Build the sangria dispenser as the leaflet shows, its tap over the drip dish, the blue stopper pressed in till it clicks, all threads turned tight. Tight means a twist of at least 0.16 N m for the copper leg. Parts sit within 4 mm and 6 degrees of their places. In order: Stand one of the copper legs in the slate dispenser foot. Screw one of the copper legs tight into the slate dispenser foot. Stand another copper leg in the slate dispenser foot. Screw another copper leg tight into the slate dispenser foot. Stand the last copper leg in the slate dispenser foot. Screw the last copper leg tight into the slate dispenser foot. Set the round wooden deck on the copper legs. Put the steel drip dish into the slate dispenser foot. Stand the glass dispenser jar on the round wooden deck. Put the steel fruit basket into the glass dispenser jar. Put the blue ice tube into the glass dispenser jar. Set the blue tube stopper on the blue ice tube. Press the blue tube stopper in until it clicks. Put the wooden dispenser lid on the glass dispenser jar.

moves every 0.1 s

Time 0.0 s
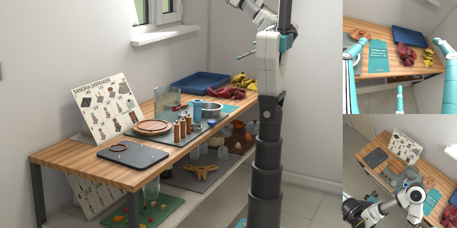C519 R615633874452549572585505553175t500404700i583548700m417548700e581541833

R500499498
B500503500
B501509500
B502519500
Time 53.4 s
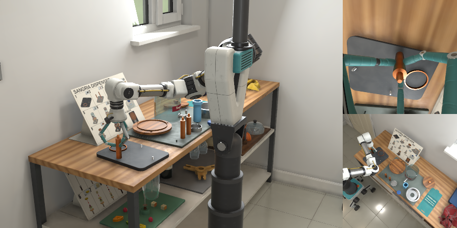C519 R442703704500600500449500586019t500484665i515506666m487510666e527640740

R501498499500567500500
R501498499500558500500e502516486
R500498499500543500500i477496488m515484487
R501498500500526499500
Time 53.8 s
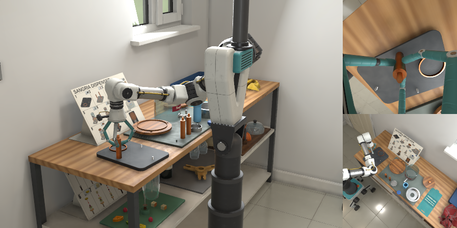C519 R442703704500600500508500600020t500485665i516502666m489514666e528646735

Ri476501488m513479487
hold
R501498499500501500500t500513493i475503488m511477487
Ri474504488
R502498499t500510495i482499491m512486490
Rt500503498i493501497m504493497
Rt500499500i501500500m500500501
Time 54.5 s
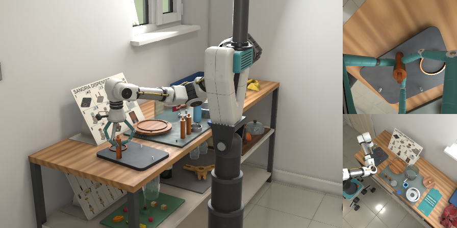C519 R442703705500600500514500599021t500484665i516501666m490514667e528646734

Rt500499500i501501500m499501500
Rt500499500i502501500m498501500
Rt500498500i502502500m497501500
Rt500494500i505505500m494502500
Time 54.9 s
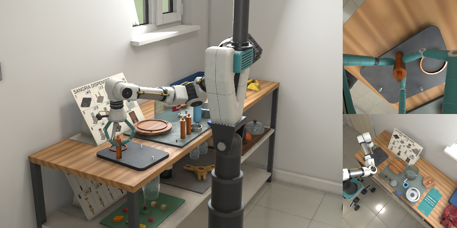C519 R442703705500600500514500599026t500481666i519503666m487516667e528646734

Rt500490501i506509501m490501501
Rt500493501i504508501m491499501
Ri502506500
R500497499t500500501i500503500m497498500
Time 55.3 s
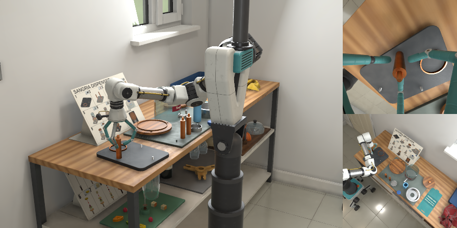C519 R442703705500600500514500599042t500472667i524513667m478515668e528646734

R500488499e497490508
R500476499500499500500e495479516
R503460501500496500500e493462529
R509450505500489500500e496450537
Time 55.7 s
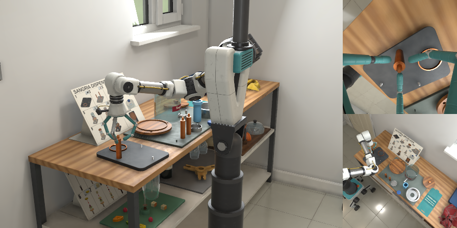C519 R443695705500600500512500599042t500473668i524513667m476514668e526641739

R521455516500473500500e511451543
R533469526500456499500e528461542
R542484533500444499500e542472540
R545493536500439499500e548477536
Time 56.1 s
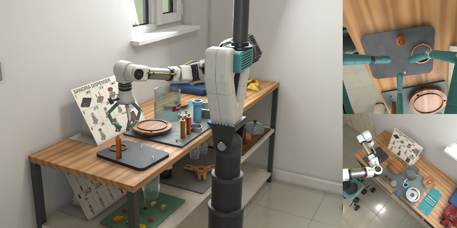C519 R453685714499600501464499593042t500473668i524513667m476514668e533627752

R546497537500438499500
R546499537500438499500
R546499537500438499500
R547500537500437499500
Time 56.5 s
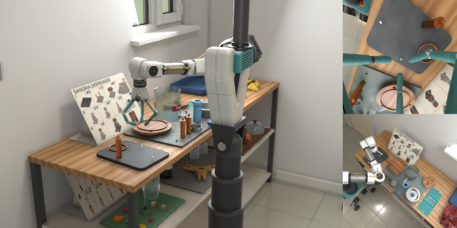C519 R468685727499600500412499547042t500473668i524513667m476514668e550620763

R546499537500437499500
R546499537500437499500
R546499537500437499500
R546499537500437499500
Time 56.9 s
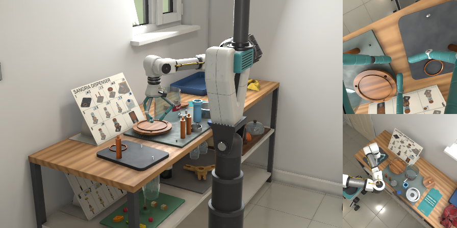C519 R483685740500600500403500477042t500473668i524513667m476514668e568613768

R546499537500437500500
R546499537500437500500
R546499538501437500500
R546499537501437500500
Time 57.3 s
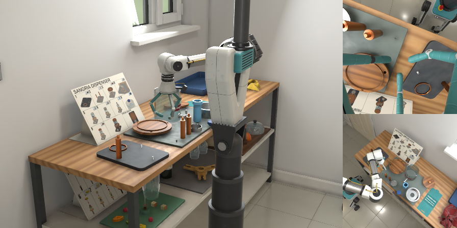C519 R498686752499600500442499419042t500473668i524513667m476514668e586604769

R545499537501437499500
R543499535501439499500
R537499530500448500500
R529499523500460500500
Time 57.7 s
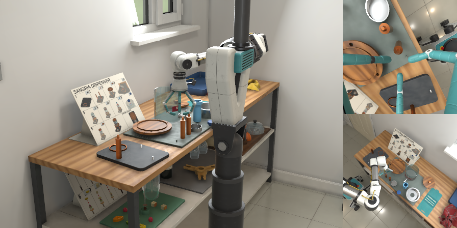C519 R512686764500600500504500400042t500473668i524513667m476514668e601596768

R518499513500476500500
R508499506501488500500
hold
hold
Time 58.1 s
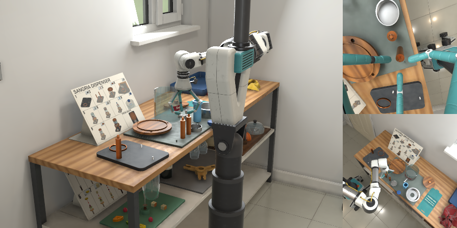C519 R515686767500600500519500402042t500473668i524513667m476514668e605594767

hold
R501508498
R501519498
R501531498
R500538498
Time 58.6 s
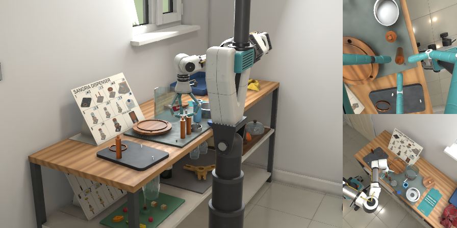C519 R515691767500600500519500402042t500473668i524513667m476514668e604595767

R500537499500500500500
R500531498
R501520499
hold
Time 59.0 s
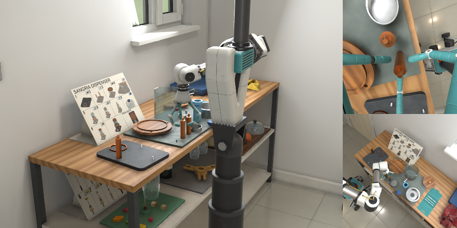C519 R515702767500600500519500402042t500473668i524513667m476514668e602599767

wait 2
R500499498
hold
Rt500506500i495498501m505497500
Rt500511500i491495501m510494500
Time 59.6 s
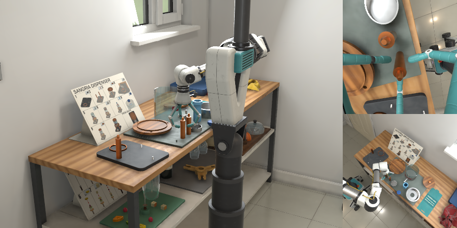C519 R515703767500600500519500402039t500474668i522513667m477513668e602599767

Rt500512500i490494500m510494500
Rt500504498i495497498m504498498
Rt500507495i491495494m509495494
Rt500509494i489494493m511493493
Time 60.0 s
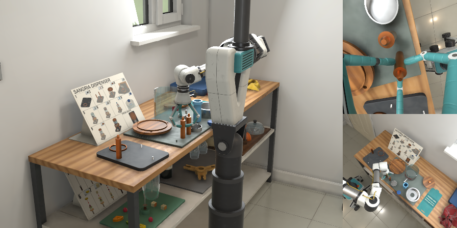C519 R515703767500600500519500402020t500484666i514508667m485509666e602599767

R500493499
R500484499
R497473493500494500500i491494495
R492466481500484500500
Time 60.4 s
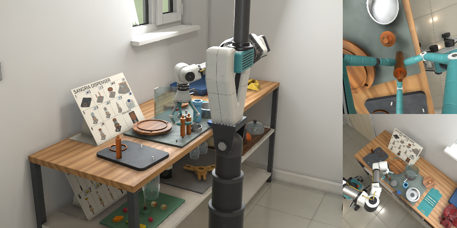C519 R515700767500600500520500402019t500484666i514508666m485508666e602598767

R484467467500472500500i490494495m512494494
R477475455500461500500t500510495i488493493m513493493e481507504
R473484447500453499500t500511494i487492492m515492492e472512506
R471489443500449499500t500512493i486491491m515491491
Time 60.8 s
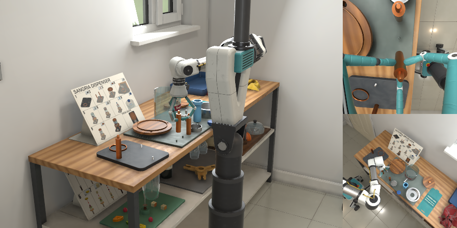C519 R509691754500600500556500417019t500485665i514508666m486508666e597600768

R471490442500448500500t500511494
R471490441500448500500
R471491441500448500500
R470491441500449500500
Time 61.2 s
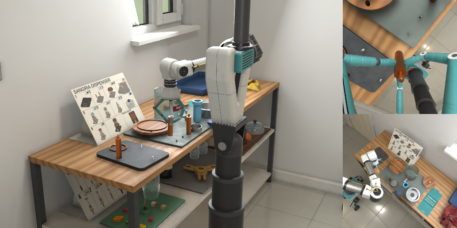C519 R499688735500600500593500463019t500485665i514508666m486508666e583607769

R470491442500449500500
R471490442500449500500
R471490442500448500500e444510493
R472491443499449500500
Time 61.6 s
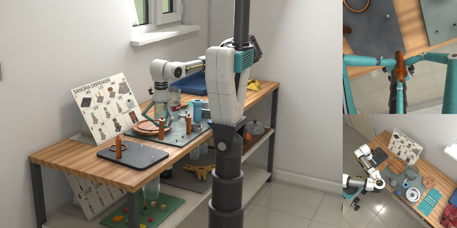C519 R489686716500600500598500521019t500485665i514508666m486508666e564613768

R474492449499454500500
R480493458499463500500
R487495471500474501500
R493496484
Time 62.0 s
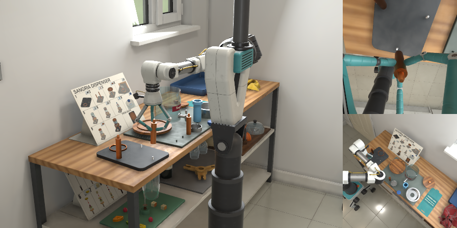C519 R481684702500600500578500563019t500485665i514508666m486508666e548615764

hold
R500498497m516492490
hold
hold
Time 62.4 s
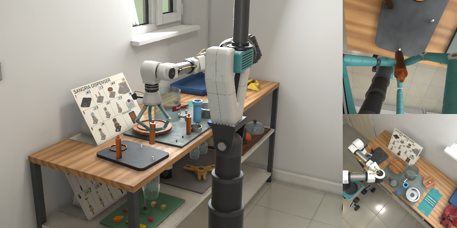C519 R481683700500600500575500566019t500485665i514508666m486508666e547615763

R501507499
R501517499
R502529500
R502536500
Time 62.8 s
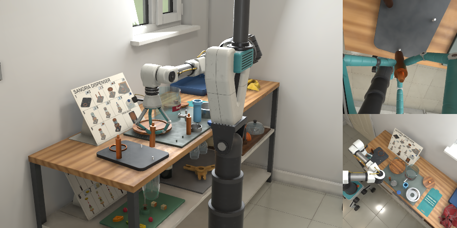C519 R481688700500600500575500566019t500485665i514508666m486508666e547617763

R502534500
R502528499
R501519499
R501514498
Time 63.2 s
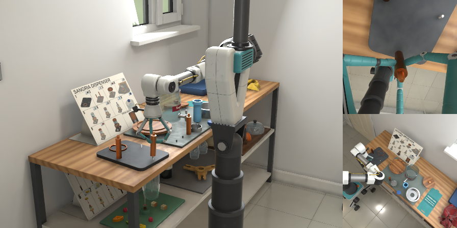C519 R481699701500600500575500566019t500485665i514508666m486508666e549622762

R500511498t500510495i485491491
R500509498
R499505498
hold
